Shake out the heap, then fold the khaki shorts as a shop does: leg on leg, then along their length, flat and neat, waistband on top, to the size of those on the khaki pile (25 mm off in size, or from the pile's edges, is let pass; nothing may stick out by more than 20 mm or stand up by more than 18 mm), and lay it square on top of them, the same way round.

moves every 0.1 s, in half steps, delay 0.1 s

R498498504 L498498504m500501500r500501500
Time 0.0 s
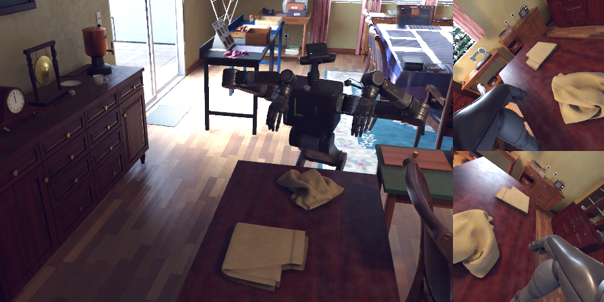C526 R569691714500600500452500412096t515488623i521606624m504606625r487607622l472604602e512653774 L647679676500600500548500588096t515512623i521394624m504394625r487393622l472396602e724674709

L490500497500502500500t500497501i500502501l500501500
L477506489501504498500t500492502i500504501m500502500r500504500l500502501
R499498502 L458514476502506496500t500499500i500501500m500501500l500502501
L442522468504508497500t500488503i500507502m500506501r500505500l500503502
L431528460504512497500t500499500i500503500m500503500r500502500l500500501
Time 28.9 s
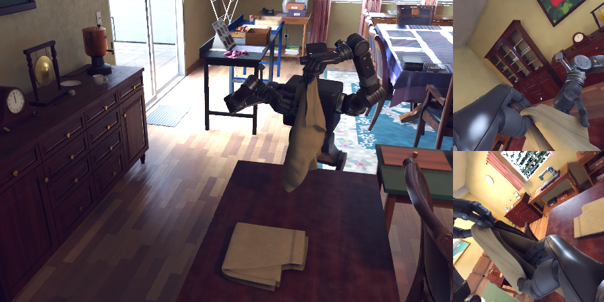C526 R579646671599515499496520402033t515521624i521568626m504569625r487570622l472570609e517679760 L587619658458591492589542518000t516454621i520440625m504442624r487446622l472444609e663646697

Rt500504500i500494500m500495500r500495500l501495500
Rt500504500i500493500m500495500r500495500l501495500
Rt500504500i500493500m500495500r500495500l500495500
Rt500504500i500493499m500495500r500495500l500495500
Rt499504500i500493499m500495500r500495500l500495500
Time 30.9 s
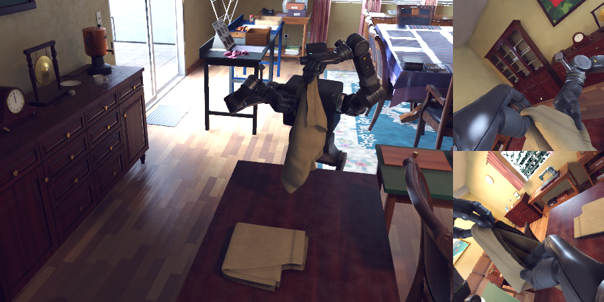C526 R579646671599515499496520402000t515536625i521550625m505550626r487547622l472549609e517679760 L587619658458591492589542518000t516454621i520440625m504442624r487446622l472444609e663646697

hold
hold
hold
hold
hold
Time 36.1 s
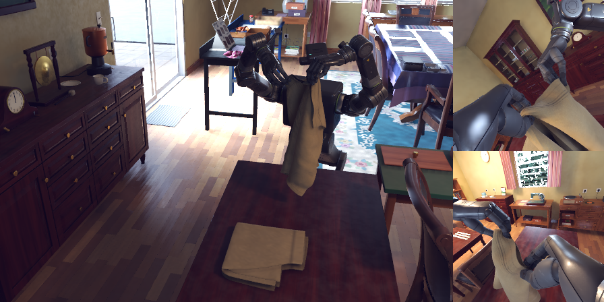C526 R568624676564576485484494401000t515536625i521550626m505550626r487547622l472549609e530643764 L590621656459591492589542517000t516454621i520440625m504442624r487446622l472444609e666647696

R503468504495512529500
R505468504495512529500 L503498504
R505468504496512527500 L503498504
R505470503496512527500 L501500503
R505470503497512530500 L500500504
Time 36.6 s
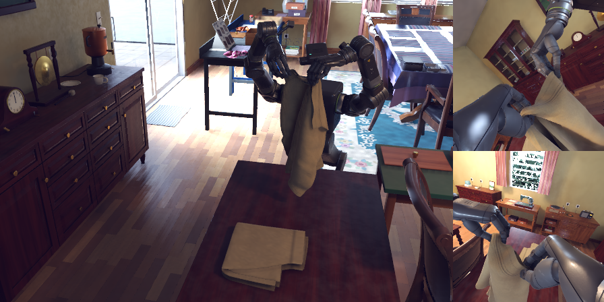C526 R568617675541588477477486404000t515536625i521550626m505550626r487547622l472549609e542633766 L590621656459591492589542517000t516454621i520440625m504442624r487446622l472444609e666648696

R507472503497512530500 L501500503
R510472503496510527500e568468506 L502500505
R508472502496510527500e576474503 L502500505
R508470502496512527500m500489494e592484498
R510480503497508521500e584494492 L500498504
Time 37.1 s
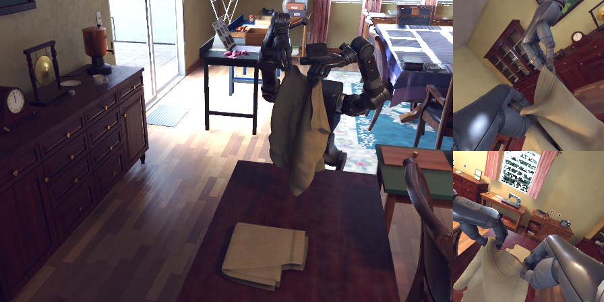C526 R569610674516594471472477407000t515536625i521550626m504549626r487547622l472549609e561626767 L591622656459591492589542517000t516454621i520440625m504442624r487446622l472444609e667648695

R505490504497504512500e549498495 L501500503
R497496505498502504500e517502497
Re502502496
L497496505
hold
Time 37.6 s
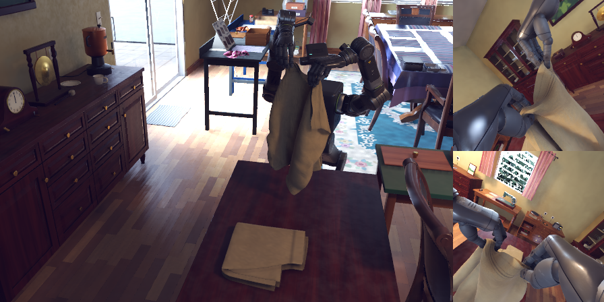C526 R569609674511595470471474408000t515537625i521550626m503548626r487547622l472549609e567626766 L591623656459591492589542517000t516454621i520440625m504442624r487446622l472444609e667649695

hold
R500498504
hold
hold
hold
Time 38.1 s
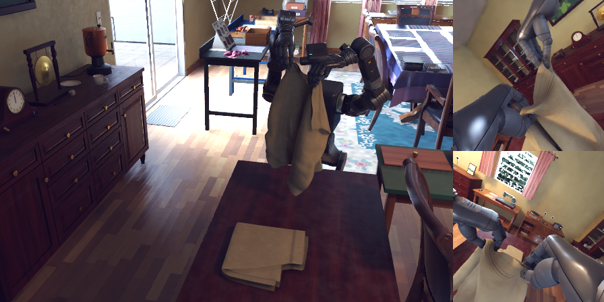C526 R570609674511595470471474408000t515537625i521550626m503548626r487547622l472549609e567626766 L591623656459591492589542517000t516454621i520440625m504442624r487446622l472444609e667649695

hold
hold
hold
hold
hold
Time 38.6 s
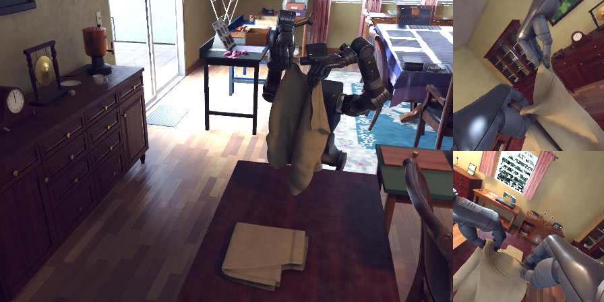C526 R570609674511595470471474408000t515537625i521550626m503548626r487547622l472549609e567626766 L591623656459591492589542517000t516454621i520440625m504442624r487446622l472444609e667649695

hold
hold
hold
hold
hold
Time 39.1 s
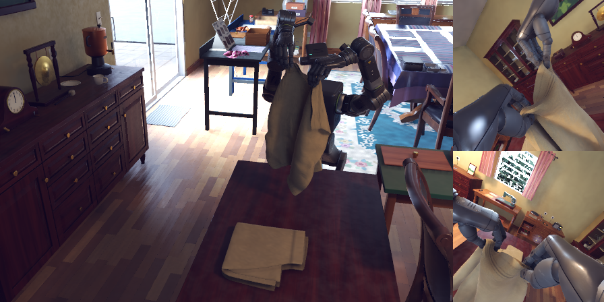C526 R570609674511595470471474408000t515537625i521550626m503548626r487547622l472549609e567626766 L591623656459591492589542517000t516454621i520440625m504442624r487446622l472444609e667649695

hold
hold
hold
hold
hold
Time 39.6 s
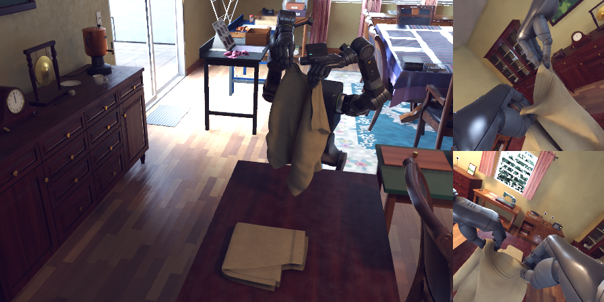C526 R570609674511595470471474408000t515537625i521550626m503548626r487547622l472549609e567626766 L591623656459591492589542517000t516454621i520440625m504442624r487446622l472444609e667649695

hold
hold
hold
hold
hold
hold
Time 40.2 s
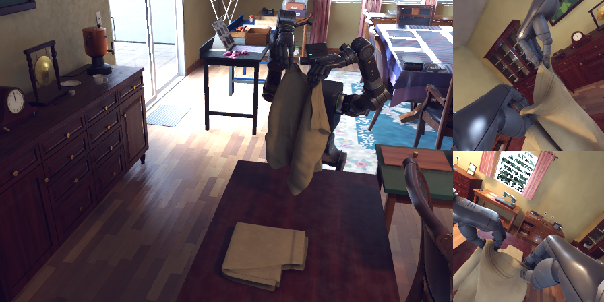C526 R570609674511595470471474408000t515537625i521550626m503548626r487547622l472549609e567626766 L591623656459591492589542517000t516454621i520440625m504442624r487446622l472444609e667649695

hold
hold
hold
hold
hold
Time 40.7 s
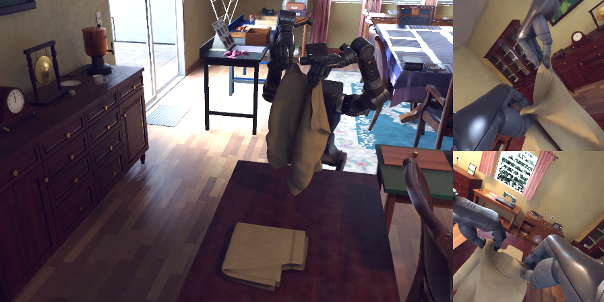C526 R570609674511595470471474408000t515537625i521550626m503548626r487547622l472549609e567626766 L591623656459591492589542517000t516454621i520440625m504442624r487446622l472444609e667649695

hold
L500498504t502483491i500516494m501504498r500498500l500498500
Lt500501499i501503498m500495500r500491500l499492501
Lt499520503i501490500m500486501r500488500l499484501
Lt499525503i500486500m500486501r500484500l500485500
Lt499525502i500485501m500489501r500488500
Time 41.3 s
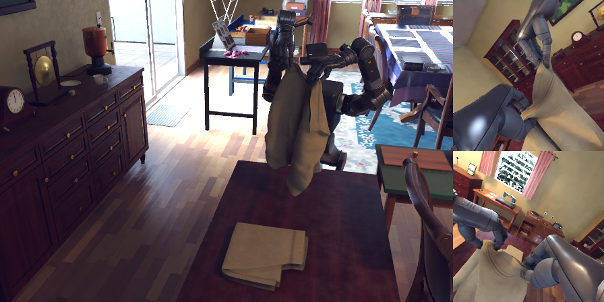C526 R570609674511595470471474408000t515537625i521550626m503548626r487547622l472549609e568626766 L591623656459591492589542517024t515470624i521432625m504430625r487433622l471430610e668649695

Lt499517500i500494500r500492500l501494499
Lt500505500
Lt500496500m500501500r500501500l501500500
R498498508499500502500e479498503 L506498501504498500500t500488500i500506500m500506500r500508500l500507500
R497498510498502504500e451496510 L518498495509496500500i500508500m500508500r500510500l500509500
